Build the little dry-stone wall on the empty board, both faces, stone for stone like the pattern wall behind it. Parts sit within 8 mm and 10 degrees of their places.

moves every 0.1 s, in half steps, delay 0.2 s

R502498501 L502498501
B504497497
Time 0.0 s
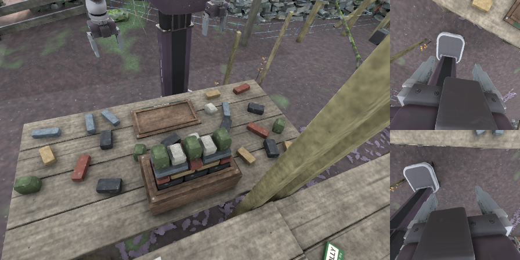C553 R412627443500600500417500444094e433509471 L528617490500600499418499443094e534499524

B513490488
B524480476
L499502492 B534471466
B541465460
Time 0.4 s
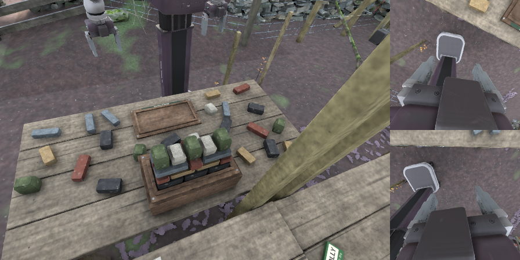C553 R408626441500600500415500447094e429509467 L526616484500600499416499446094e533499516

B543463458
B541465460
B536470465
B527478473
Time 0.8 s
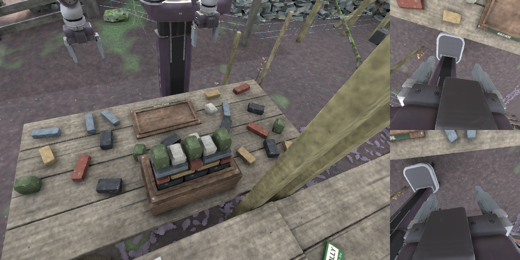C553 R391627427500600501409501458094e416509452 L513617454500600500410500457094e524499488

B515487485
B508495494
B512497494
B525494488
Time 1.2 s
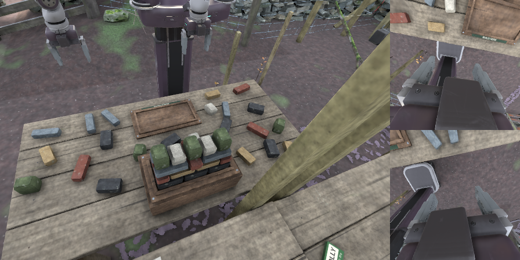C553 R383627423500600501407501463094e410509446 L507617444500600500408500462094e520498476

B539489481
B550486476
B555484473
R500500497 B555483473
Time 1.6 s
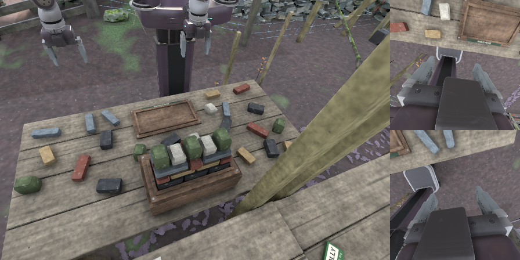C553 R380627414500600500405500467094e408509434 L505616428500600499406499467094e520499458

B551485475
B542488479
B531491484
B517495491
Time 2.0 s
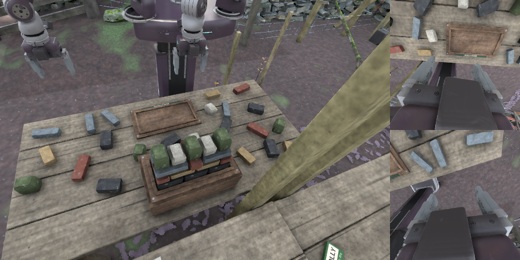C553 R375627398500600501403500475094e404509418 L500617403500600500403500474094e517499434

L502498507
hold
hold
hold
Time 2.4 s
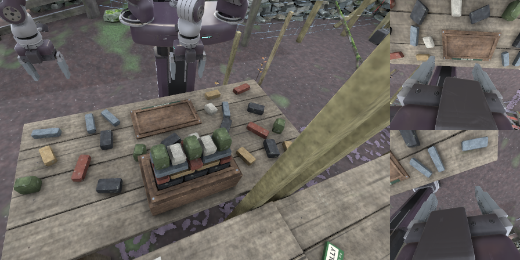C553 R374627396500600500403500476094e403509415 L499617399500600500403500475094e517499429

hold
hold
hold
hold
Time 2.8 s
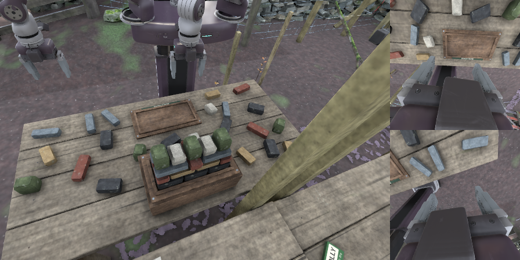C553 R374627396500600501403500476094e403509415 L499617399500600500403500475094e517499429

hold
R520504499500504500474 L518506497500500500474
R540512490500508500500 L535516488501502498500
R561518482500514500500 L553526480
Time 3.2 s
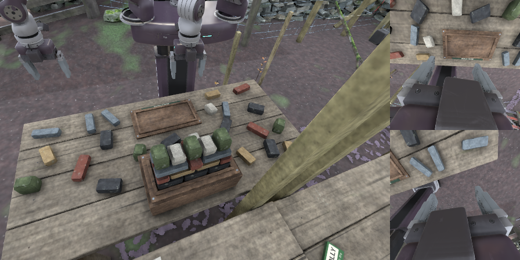C553 R375627396500600500403501477086e404509414 L500617399500600500403500475090e517499428

R578522478500518500500 L567532476500502500500
R591528476499522502500 L579538474500504500500
R599532475497526500500 L586542469500504500500
R602532475498528499500 L589542469497504500500
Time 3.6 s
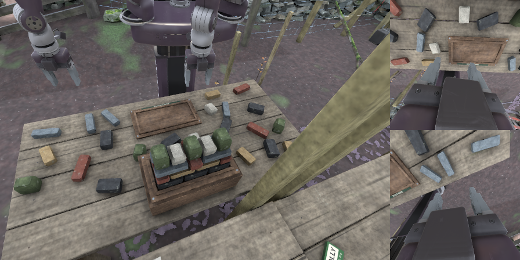C553 R391633391500600501400500490068e410510408 L514624394500600501403500478068e523504420

R602532475498526499500 L589542469498504499500
R603532474498526499500 L589542469498504499500
R603532474500526500500 L589542466498504499500
R602532472500526500500 L589544466498504499500
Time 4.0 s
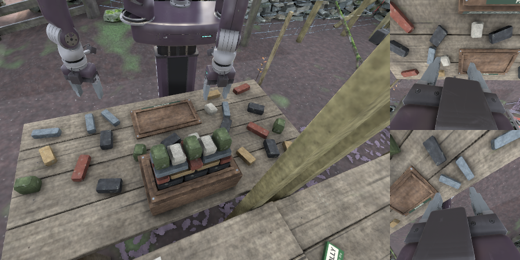C553 R413640385500600500401500510068e420515397 L533634386500600501402500480068e535512410

R602532472500526500500e576530441 L590544467498504499500e534526479
R602530470500528500500e585530452 L590542467498504499500e564546476
R602528470498528499500e589532466 L592544469498504499500e567548476
R602530472498526499500e590534473 L592544469498504499500e562552478
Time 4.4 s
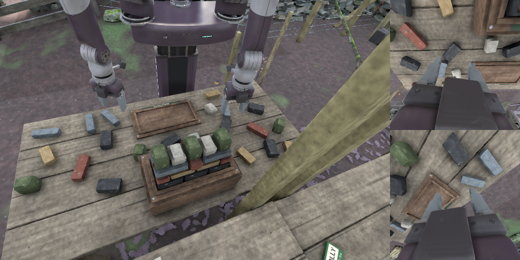C553 R435648379499600501405499530068e437521383 L552644379500600501401500483068e549522403

R602532472498526499500e591536476 L589542469498504499500
R600534471498526499500e590538489 L587542468498504499500e535530491
R600534471498526499500 L589544466498504499500
R600534471498526499500 L589546466498504499500
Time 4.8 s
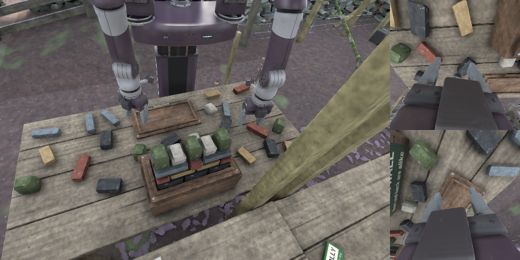C553 R457656372499600501413499549068e457529378 L571653372500600500401500487068e562533400

R600532468498526499500 L587542468498504499500
R592530469498524499500 L578538472498504499500
R580526472498520499500 L568532474
R560520478498516499500 L550524480498502499500
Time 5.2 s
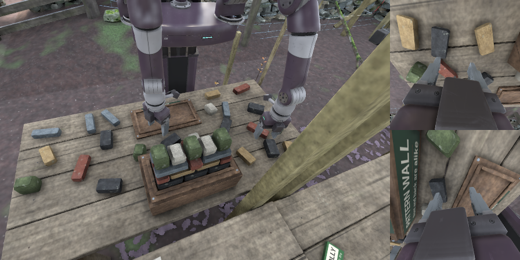C553 R477664367500600501424499564068e474537377 L590663365499600501401499490068e573547399

R539514486498510499500 L533516487
R519506493498506499500 L514506493
hold
hold
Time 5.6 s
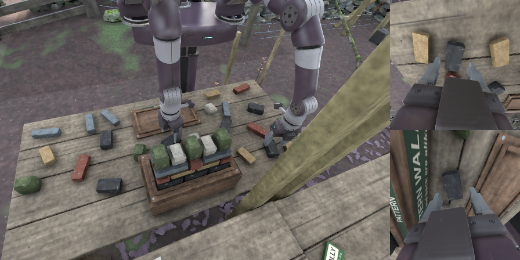C553 R487667363500600500429500571068e481541377 L598667362499600501400499491068e577555399

hold
L500498500
hold
hold
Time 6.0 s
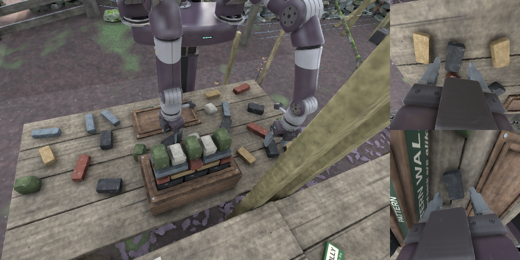C553 R487667363500600500430500571068e481542377 L598667361500600500400500491068e577555399

R497498503
hold
hold
R497498500
hold
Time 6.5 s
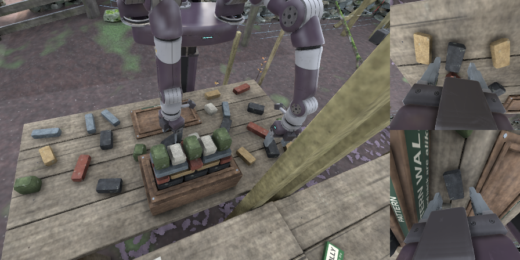C553 R487667363500600500430500571068e481541377 L598667361500600500400500491068e577555399

R497510497
R492528493
R492540493500498500500
R495538496
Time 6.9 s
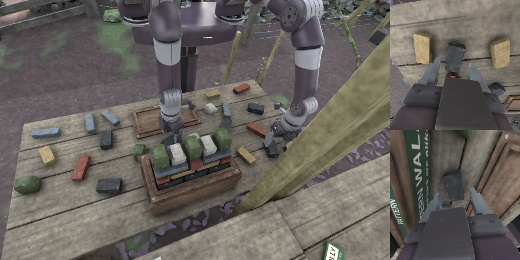C553 R486670362500600500429500571068e480544376 L598667361500600500400500491068e577555399

R497530500
R497522503
R500512503
hold
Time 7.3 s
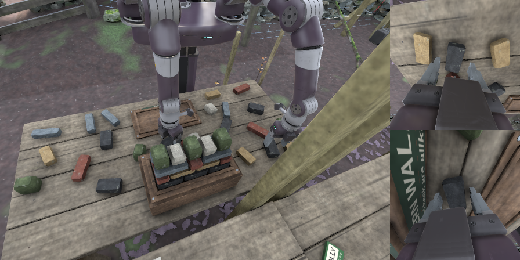C553 R486677362500600500429500570068e480551375 L598667361500600500400500491068e577555399

hold
R499498502500500500468
hold
hold
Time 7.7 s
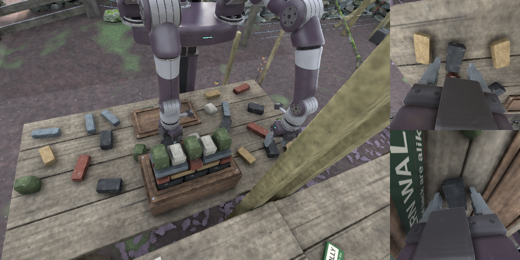C553 R486678362500600500429500570060e481552375 L598667361500600500400500491068e577555399

hold
R497494500
R495480503500502500500
R491462508500506500500
R470454525500516500500
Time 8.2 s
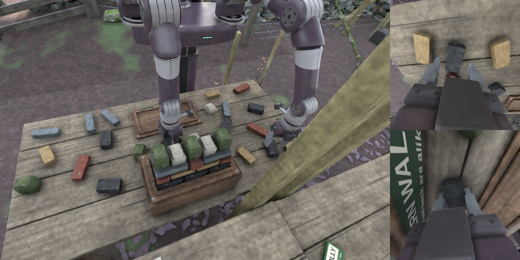C553 R486677362500600500429500570045e480551375 L598667361500600500400500491068e577555399

R448452544500524500500
R428462557500530500500
R418478566500534500500
R422494564500532500500
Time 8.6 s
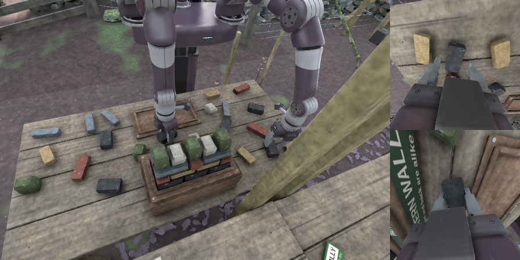C553 R478668368500600500439500579045e474541376 L598667361500600500400500491068e577555399

R431502557502528501500
R449508543502520501500
R466508529502514501500
R484504515
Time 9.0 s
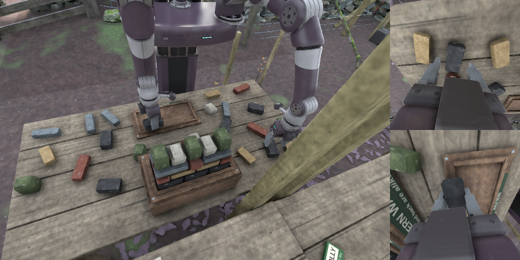C553 R462667381500600500458500591045e463541374 L598667361500600500400500491068e577555399

R495500506
hold
hold
R502508501 L500516503
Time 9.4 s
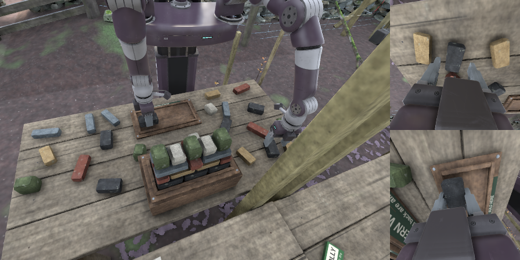C553 R459669384500600501462499593045e462543374 L598667361500600500400500490068e577555399

R502518501 L502532504
R500518503498502499500 L502536504
R499514502 L502530501
R499514502 L499524502
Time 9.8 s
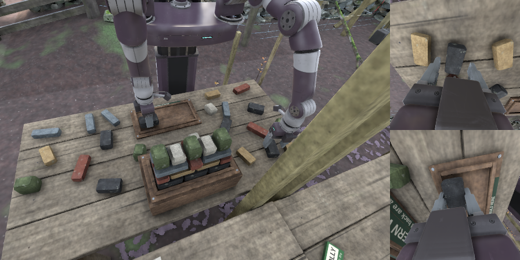C553 R460672384500600501462499593045e462546373 L599672362500600500400500491068e578561399

R500512503 L497516503
R500506503 L497508503
hold
hold
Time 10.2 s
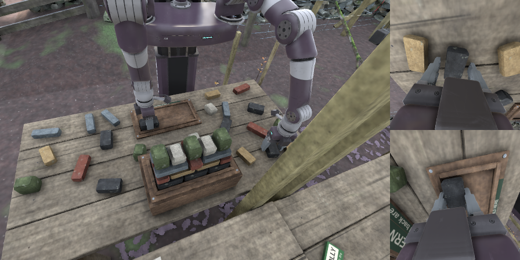C553 R460675383500600500463500593045e462549372 L599677362500600500400500490068e578565399

R499500502500500500510 L500498503500502500468
R499500502500500500506
hold
hold
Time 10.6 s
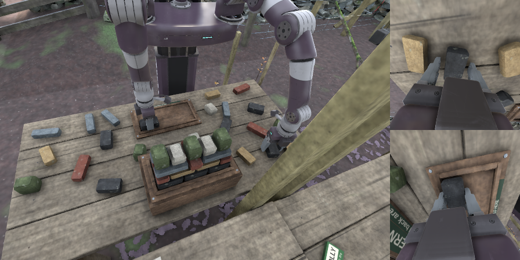C553 R460675384500600500463500593055e462549372 L599677362500600500400500491048e578565399

R499496502 L499494502
R499480502 L496480502
R499462502500498500500 L492460503498504499500
R493454499500492500500 L478446513498512499500
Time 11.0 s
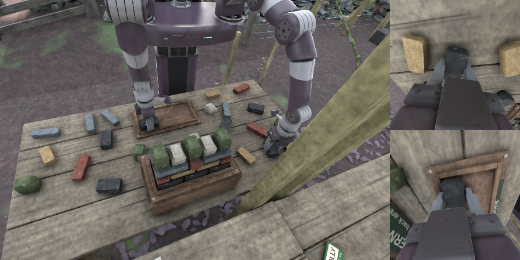C553 R460674384500600500463500593051e462548373 L599676362500600500400500491045e578563399

R486456495500484500500 L459440522500520500500
R475466489500474500500 L436448534502528501500
R466478484500468500517 L418464542502530501500
R465488480500464500500 L409480545500530500500
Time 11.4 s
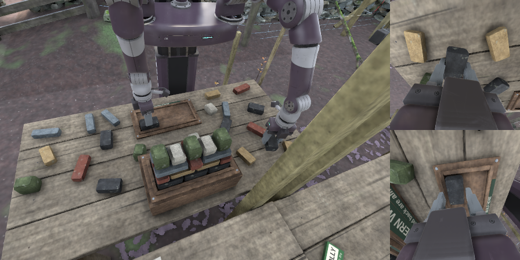C553 R457665382500600500452500588051e458538374 L590665366500600500400500505045e574548399

R465492480500464500500 L408488547500532500500
R463496481499464502500 L408494550502532501500
R463498481499464502500 L408498550502530501500
R463498481500466500500 L410500548502530501500
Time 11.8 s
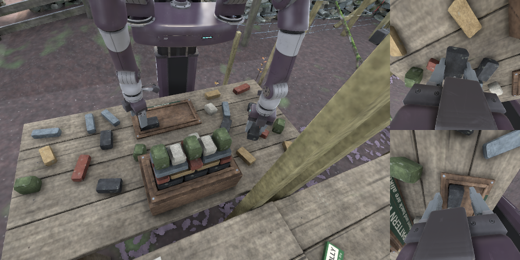C553 R449663378500600500430500572068e449536374 L571663376501600500404501528045e563540398

R465498482500466500500 L410498548502532501500
R465500482499466502500 L411498547502530501500
R468500482499466502500 L415500545500528500500
R468500482502466501500 L415500548500530500500
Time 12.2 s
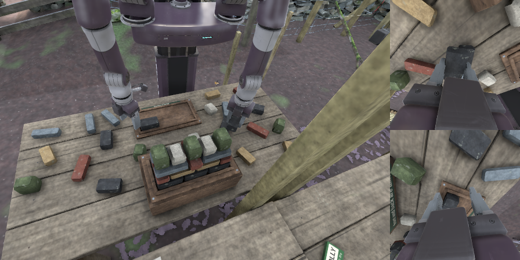C553 R441663373500600500414501551068e441536374 L551663385500600500413500549045e549537397

R466502481500466500500 L414500549500530500500
R465502482500466500500e485504502 L412500548500530500500e414500501
R463502481499464502500 L410500548500532500500
R465504480499464502500 L410500548502532501500
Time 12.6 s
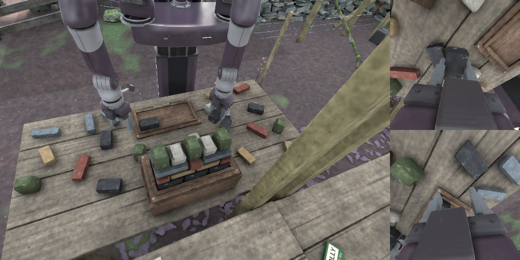C553 R433664369500600500404500527068e435537375 L532664395501600500426501567045e531537398

R466504481500466500500 L411500550502530501500
R466504481500466500500 L412502548500530503500
R466506481500464500500 L414506547500532503500
R469506481500466500500 L420510542502530501500
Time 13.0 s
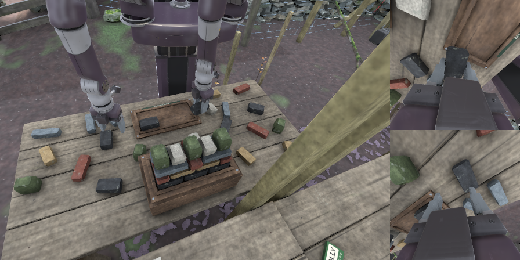C553 R425665365500600501400500500068e429539374 L512664405501600500443501582045e510538404

R472506483498472499500 L429512539500526500500
R481506488498478499500 L447512530499518502500
R487504494500484500500 L464510519500512503500
R495500496499492502500 L482506511502508501500
